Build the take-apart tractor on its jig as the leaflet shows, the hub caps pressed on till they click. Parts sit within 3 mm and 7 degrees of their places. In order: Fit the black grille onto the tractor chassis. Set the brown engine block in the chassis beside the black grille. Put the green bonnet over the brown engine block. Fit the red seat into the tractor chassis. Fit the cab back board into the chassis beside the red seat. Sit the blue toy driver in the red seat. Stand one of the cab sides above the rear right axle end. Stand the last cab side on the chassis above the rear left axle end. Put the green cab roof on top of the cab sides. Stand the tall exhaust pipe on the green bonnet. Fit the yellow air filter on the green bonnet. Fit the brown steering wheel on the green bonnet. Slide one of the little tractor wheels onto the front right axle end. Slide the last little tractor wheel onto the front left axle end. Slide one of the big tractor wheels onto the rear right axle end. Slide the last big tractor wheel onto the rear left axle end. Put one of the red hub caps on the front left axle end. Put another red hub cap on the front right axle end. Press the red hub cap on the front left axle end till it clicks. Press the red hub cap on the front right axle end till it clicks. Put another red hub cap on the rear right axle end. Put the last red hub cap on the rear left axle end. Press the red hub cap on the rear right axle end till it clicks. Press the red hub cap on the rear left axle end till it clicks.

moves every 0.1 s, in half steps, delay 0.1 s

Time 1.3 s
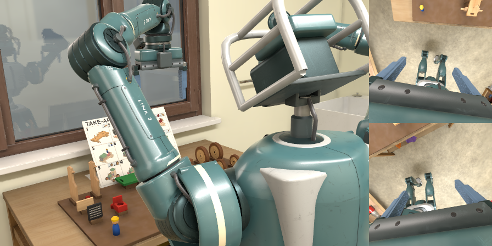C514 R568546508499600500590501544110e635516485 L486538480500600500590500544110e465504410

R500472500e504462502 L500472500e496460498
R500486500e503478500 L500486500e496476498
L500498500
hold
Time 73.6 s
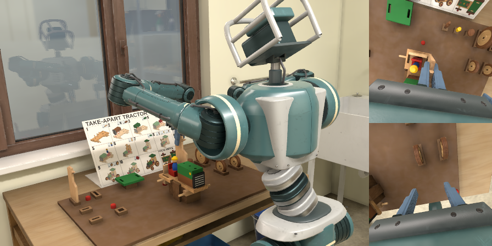C514 R551616619497600500582502557062e625555636 L492606598486597519581501558007e454539529

L495510496
L499510498
L500510500
L500510500
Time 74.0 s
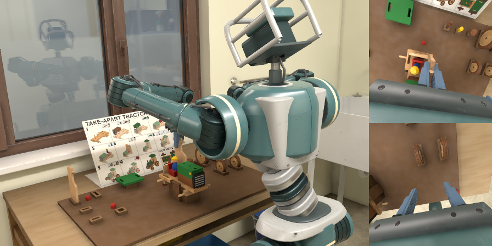C514 R551616619497600500582502557062e625555636 L491609597486597519581500559007e453540529

L500508500
L500508500
L500506500
hold
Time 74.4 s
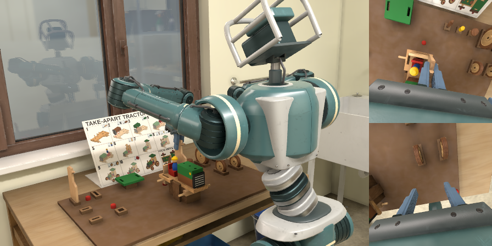C514 R551616619497600500582502557062e625555636 L491610597486597519581501559007e453541529

hold
L500502500500500500513
hold
hold
hold
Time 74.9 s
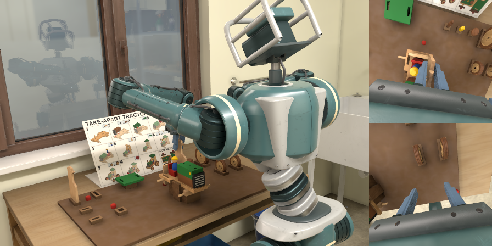C514 R551616619497600500582502557062e625555636 L491611597486597519581501559020e453541529

L500490500
L500470500
L500448500
L500432500
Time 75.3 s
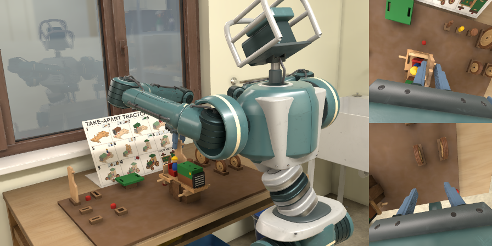C514 R551616619497600500582502557062e625555636 L491608597486597519581501558020e453540529

L479440496500500500505
L439462488e483488453
L407484479e472500436
L396494478
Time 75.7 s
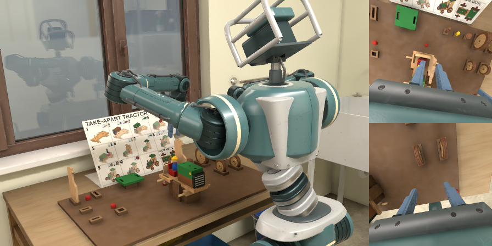C514 R551616619497600500582502557062e625555636 L485596596486597519581501558025e452536523

L395500476
L395504476
L393508477
L393512477
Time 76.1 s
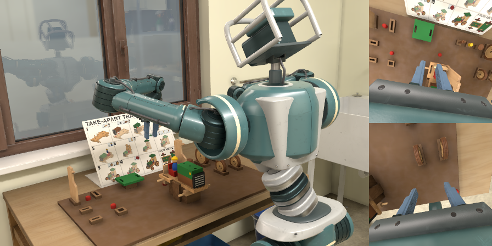C514 R551616619497600500582502557062e625555636 L463596591486597519581500558025e446540509

L398514476e490516460
L398516476e492514466
L396518478e493518470
L396524478e494520479
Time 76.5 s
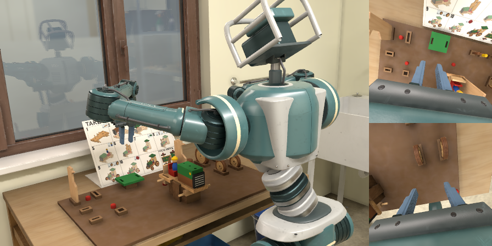C514 R551616619497600500582502557062e625555636 L440598585486597519581500558025e443545499

L396526478e495522486
L399526478e497516492
L401526477
L399528478
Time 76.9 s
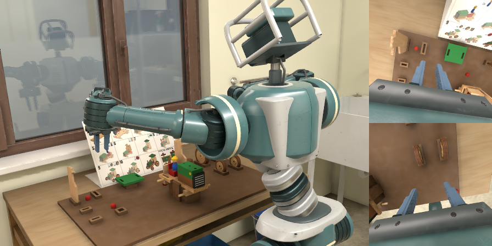C514 R551616619497600500582502557062e625555636 L417604580487597519581500558025e442549496

L404528479
L414526482
L432520486
L456512491
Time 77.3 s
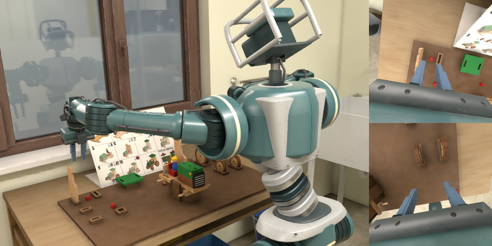C514 R551616619497600500582502557062e625555636 L396610575487597519581500558025e442554499

L474506495
hold
hold
hold
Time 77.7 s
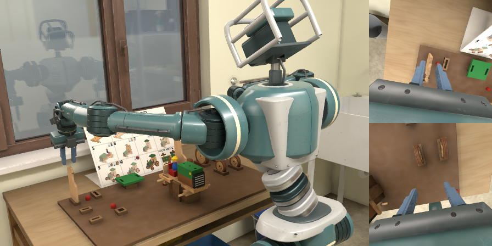C514 R551616619497600500582502557062e625555636 L390612573486597520581500558025e442555502

L500518500
L500536500500502500500
L500546500
L500546500e500514503
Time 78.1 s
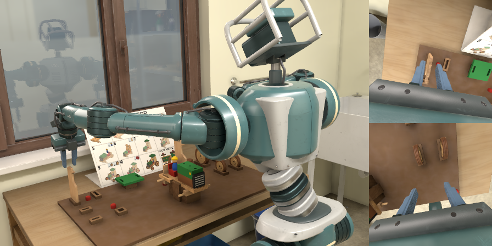C514 R551616619497600500582502557062e625555636 L390616574486597520582500558025e442557502

L500540500e501508502
L500530500
L500518500
L501508502
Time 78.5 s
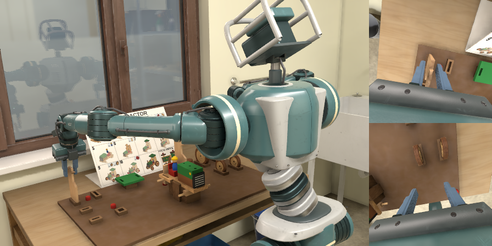C514 R551616619497600500582502557062e625555636 L390624573486597520582500558025e442560503

hold
L500500500
L500500500500500500475
hold
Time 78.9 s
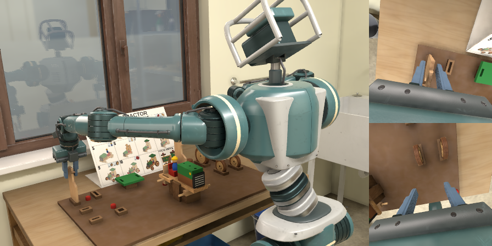C514 R551616619497600500582502557062e625555636 L390625574486597520582500558025e442560503

hold
hold
hold
hold
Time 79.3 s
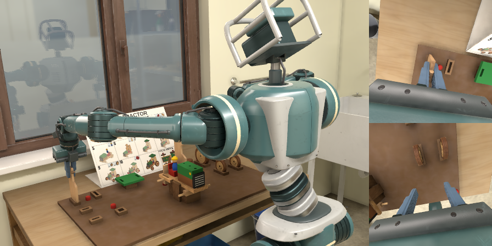C514 R551616619497600500582502557062e625555636 L390625574486597520582500558007e442560503

L500498500
L500484500
L503468500
L521458502
L545458507
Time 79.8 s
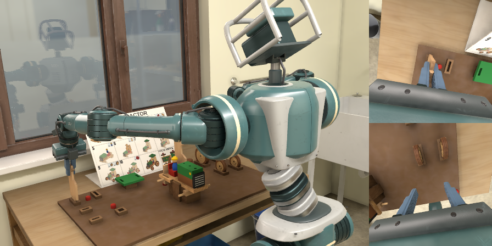C514 R551616619497600500582502557062e625555636 L390622574486597520582500557007e442559502

L573468511
L594480512e501478467
L604486512
L604488512
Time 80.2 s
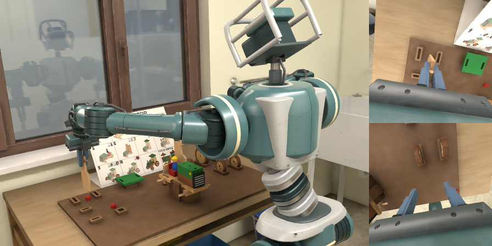C514 R551616619497600500582502557062e625555636 L405615576486597520582500558007e442554496

R500500500 L606488516
L605486514
L605486514e503482510
L602486514e504480515
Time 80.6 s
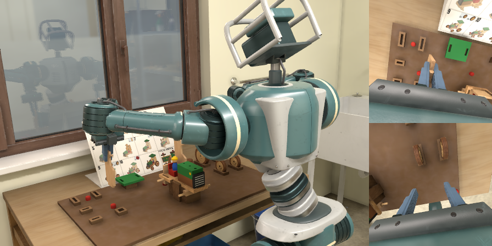C514 R551616619497600500582502557062e625555636 L428612579486597520582500558007e442552493

L604486515e504482522
L605486514e504484529
L604486515e507482540
L602488514e509480543
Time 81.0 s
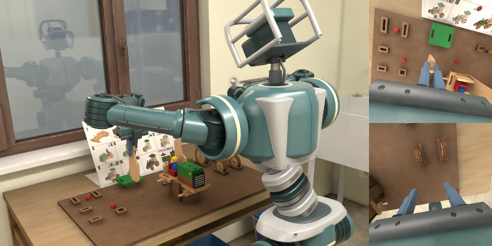C514 R551616619497600500582502557062e625555636 L450609582486597520582500558007e443548498

L594488512
L580490510
L558492507
L535496504
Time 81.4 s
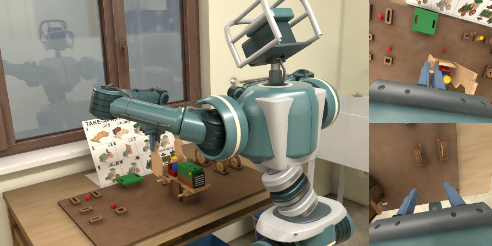C514 R551616619497600500582502557062e625555636 L471606585486597519582501558007e445544508

L517498502
hold
hold
hold
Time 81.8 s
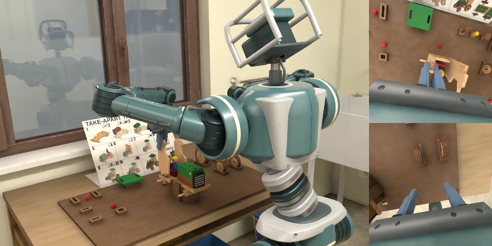C514 R551616619497600500582502557062e625555636 L475606586486597519582500558007e446543510

L501502502500498500500
L502504503
L505506504
L505508504
L504510502
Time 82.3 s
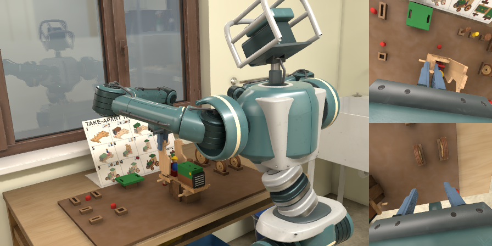C514 R551616619497600500582502557062e625555636 L476607586486597519581500558007e446543511

L501510502
L500510500
L500510500
L500510500
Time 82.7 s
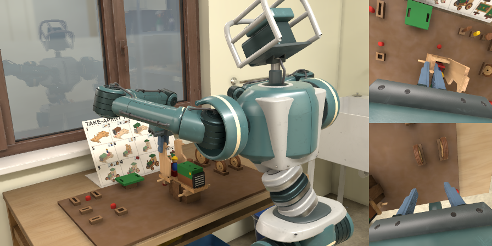C514 R551616619497600500582502557062e625555636 L476609587486597519581500558007e446544512

L500508500
L500506500
hold
hold
L500502500500500500513
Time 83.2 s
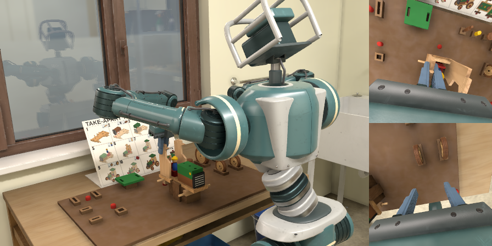C514 R551616619497600500582502557062e625555636 L476610587486597519581500558007e446545513

hold
hold
hold
R490502503500498500470 L500490500
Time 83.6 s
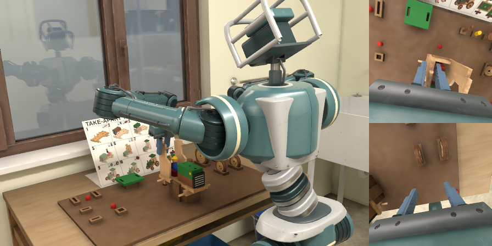C514 R551616619497600500582502557062e625555636 L476611587486597519581500558020e446545513

R472506509503496500500 L500472500
R446510515504492502500 L500452500e505474494
R420516520502486503500 L498438501e507468492
R404520522502482503500 L484444509500500500540e505476494
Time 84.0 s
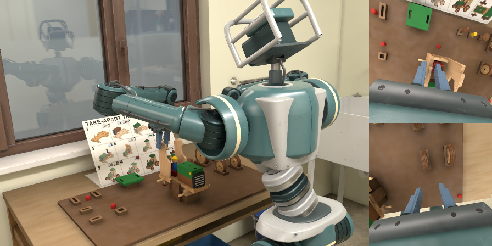C514 R543618622496600501579502561036e619555637 L476603587486597519581500558020e446542512

R398520524504482505500 L459462523500500500540
R396520525506482505500 L441496534500500500540
R396520525506482505500 L433536537500500500540
R396520525504482505500 L435564536500500500540
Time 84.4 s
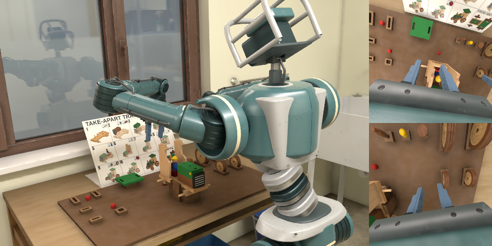C514 R521622626494600504570502571032e600558637 L467598592486597519581500558049e447540511

R396520525504482505500e412514476 L439576533500500500540
R396518525505482506500e413514470 L444580532500500500540
R393518524505482506500e409516461 L445584531501500502539
R399518522505482506500 L447586529
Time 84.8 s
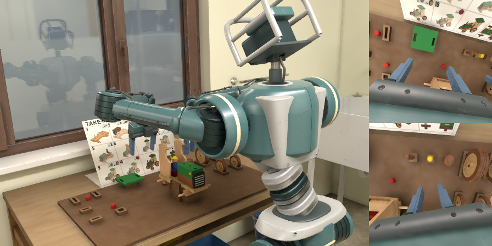C514 R499626631490599505560502580032e581561631 L454615599486597519581500558085e446548515

R410516520505484506500 L449584528e505540526
R430512517504488505500 L453578527e508534531
R452506513502492503500 L458570524
R473504507 L467556519
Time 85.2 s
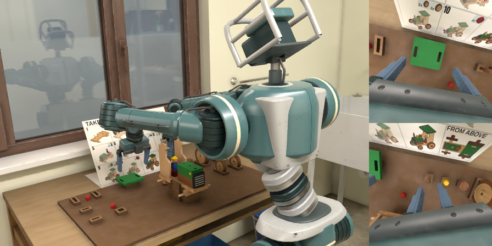C514 R482630635487599506551501586032e563566620 L443633605486597519581500558110e447557521

R488500504 L480536513
L490518507
L497506502
R500500500 L498500501
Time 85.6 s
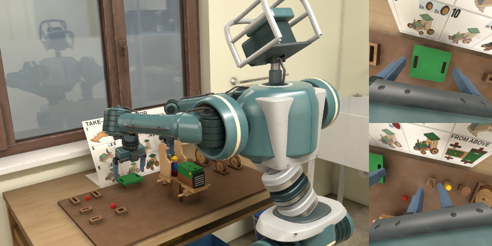C514 R479630636486599507551501586032e560567617 L439640607486597519581500558110e448563525

hold
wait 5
L500514500
L500528500
L500532500
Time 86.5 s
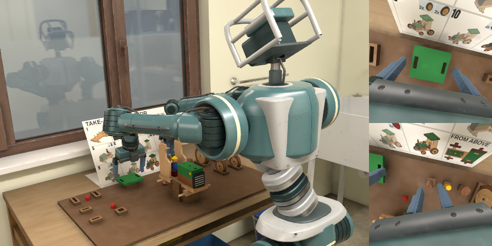C514 R479630636486599507551501586032e560567617 L439641607486597520581500559110e448564525

L500526500
R500500497 L500514500
L500506500
R500500500 L500502500
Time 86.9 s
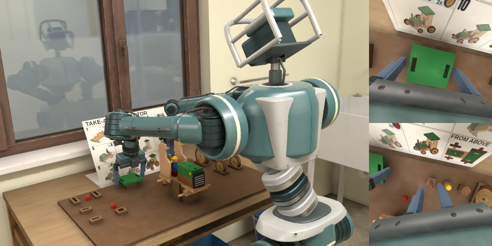C514 R479630635486599507551501586032e560567617 L439646607486597519581500558110e448567526

L500502500500500500472
hold
hold
hold
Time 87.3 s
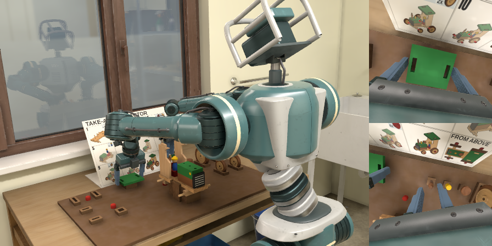C514 R479630635486599507551501586032e560567617 L439647607486597519581500559096e449567526

hold
hold
L500496500
L503480500
L504458499
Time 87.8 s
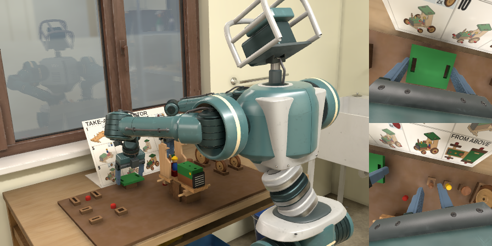C514 R479630635486599507551501586032e560567617 L439646607486597519581500558092e449567526

Re500502500 L514432495e494460485
L523410491e492450479
L528402487e493448478
L529400489e496450478
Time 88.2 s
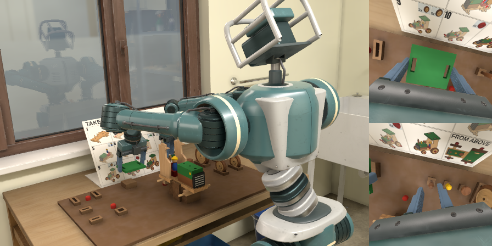C514 R479630635486599507551501586032e560567617 L442630606486597520581500558092e447559523

L532398489e500450483
L535402487e502450483
L540406483
L548410481
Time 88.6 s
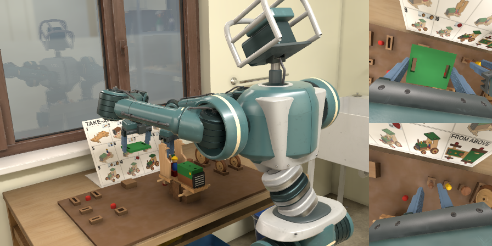C514 R479630635486599507551501586032e560567617 L450608603486597520581500558092e447548519

L565430477
L581454468
L590482463e505476494
L593502464e506482501
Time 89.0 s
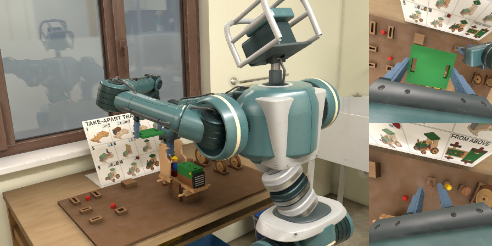C514 R479630635486599507551501586032e560567617 L465595597485597520581500558092e448541516

L588516467e506490508
L576518471e506494511
L552516479e506496511
L535510487
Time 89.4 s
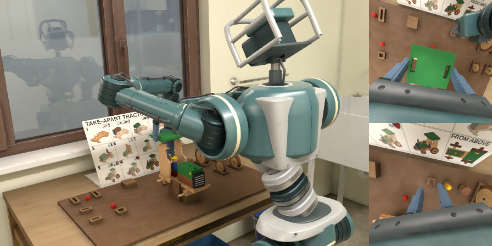C514 R479630635486599507551501586032e560567617 L483598591485597520581501558092e449538517

L516506495
hold
L500500500
hold
hold
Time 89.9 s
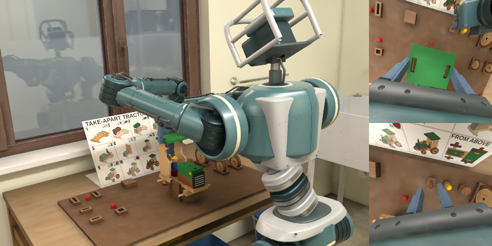C514 R479630635486599507551501586032e560567617 L486599589485597519581500558092e450537518

L500504500
L500508500
L500510500
L500510500
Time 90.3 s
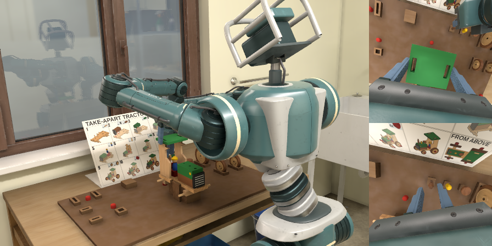C514 R479630635486599507551501586032e560567617 L486600589486597519581500558092e450538518

L500510500
L498510501
L500510500
L500508500
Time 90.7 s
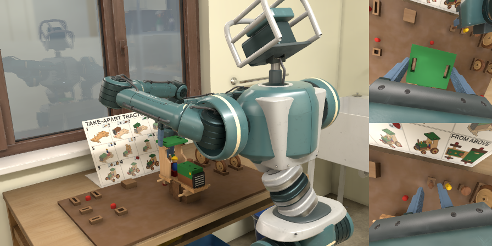C514 R479630635486599507551501586032e560567617 L485602590485597519581500558092e449539519

L500508500
L500506500
L500504500
hold
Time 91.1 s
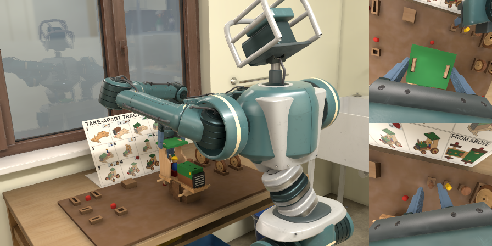C514 R479630635486599507551501586032e560567617 L486604590485597519581500558092e449540519

hold
R500516500
R500534500
R500542500
R500542500
